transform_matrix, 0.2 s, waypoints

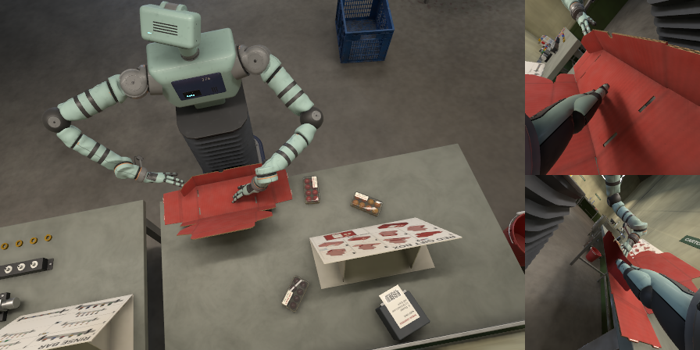R 342 -233 812, 12 28 -95, 37 88 30, 25, tips 46 87 63, 22 120 81, 5 129 86. L 462 118 806, 0 16 -99, -4 99 16, 25, tips 47 -87 62, 23 -120 81, 4 -129 86. Base. Camera 1011 179 2096, -44 -1 -90, 17 98 -9
right matrix: -0.923 0.368 0.115 0.342 0.386 0.879 0.279 -0.233 0.001 0.302 -0.953 0.812; gripper: 0.025; thumb: 0.046 0.087 0.063; index: 0.022 0.120 0.081; middle: 0.005 0.129 0.086
left matrix: -0.999 -0.039 0.004 0.462 -0.038 0.986 0.161 0.118 -0.010 0.160 -0.987 0.806; gripper: 0.025; thumb: 0.047 -0.087 0.062; index: 0.023 -0.120 0.081; middle: 0.004 -0.129 0.086
base: 0.000 0.000 0.000

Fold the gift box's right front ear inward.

right matrix: -0.962 0.264 0.071 0.375 0.274 0.929 0.249 -0.213 0.000 0.259 -0.966 0.819; thumb: 0.047 0.088 0.063; index: 0.022 0.120 0.082; middle: 0.004 0.130 0.085
left matrix: -0.999 -0.034 -0.007 0.462 -0.035 0.977 0.208 0.122 0.000 0.208 -0.978 0.798; gripper: 0.010; thumb: 0.048 -0.087 0.063; index: 0.023 -0.120 0.082; middle: 0.005 -0.110 0.102
